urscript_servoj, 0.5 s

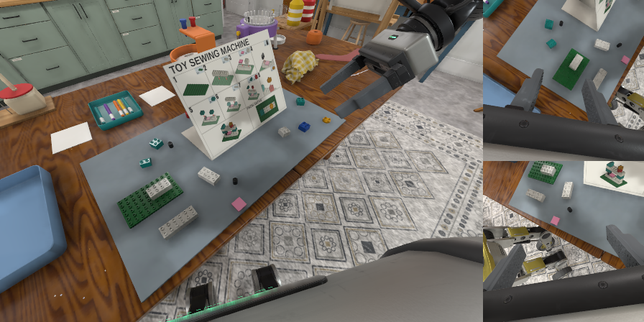R joints 63 85 -47 114 -51 79 -34, 365 -263 295, 10 68 -73, 91 -36 -22, 110. L joints 44 75 -1 124 -77 97 5, 368 293 354, 44 -37 -82, -65 -76 0, 54. Torso joints 379. Base. Head -14 52. Camera 113 -18 485, 60 -15 -79, -24 -97 0
servoj([1.1074, 1.4872, -0.8257, 1.9844, -0.8922, 1.3738, -0.5891]) # right
rq_move(0) # right
servoj([0.7644, 1.3045, -0.0232, 2.1621, -1.3396, 1.6988, 0.0849]) # left
rq_move(131) # left
set_torso([0.379])
set_base([0.000, 0.000, 0.0000])
set_head([-0.2412, 0.9084])

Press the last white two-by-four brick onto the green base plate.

servoj([1.0668, 1.1086, -0.9388, 1.9826, -1.3932, 1.4332, -0.2085]) # right
servoj([0.7774, 1.3025, -0.0309, 2.1589, -1.3379, 1.7034, 0.0865]) # left
set_torso([0.378])
set_base([0.000, 0.000, 0.0003])
